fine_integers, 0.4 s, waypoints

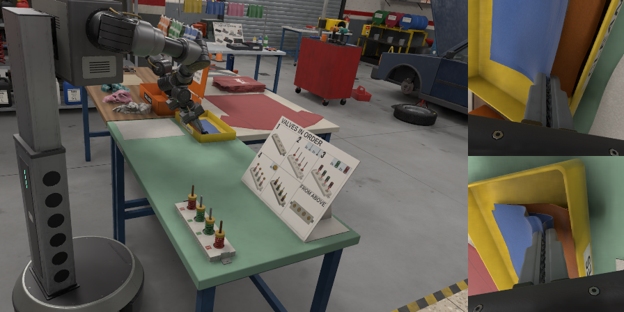R 605 -46 49, 51 -13 -85, -82 21 -53, 2. L 655 148 50, 51 -13 -85, -82 21 -53, 3. Base. Camera -495 -1384 697, 65 64 -41, 73 -67 11
60474,-4559,4943,-16792,21596,-6216,238,65535,14804,4978,-16737,21588,-6169,258,0,0,0

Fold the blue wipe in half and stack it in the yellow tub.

60239,-4530,5244,-16778,21600,-6234,1538,65302,14793,5275,-16735,21580,-6167,1458,-1,0,1
